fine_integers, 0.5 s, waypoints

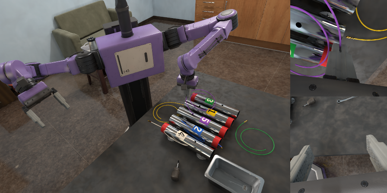R 410 -393 309, 58 40 -71, 57 -82 0, 94. L 329 204 101, -5 6 -100, -77 -64 0, 2. Base. Camera 959 -167 737, -74 17 -65, 33 94 -13
41022,-39277,30867,-25828,-8160,-10757,9400,32880,20390,10077,-28179,13139,1075,160,0,0,0

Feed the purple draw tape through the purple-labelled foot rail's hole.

41003,-39330,30871,-25824,-8159,-10759,9400,34211,20563,9877,-27824,13140,1844,0,-2,-2,3
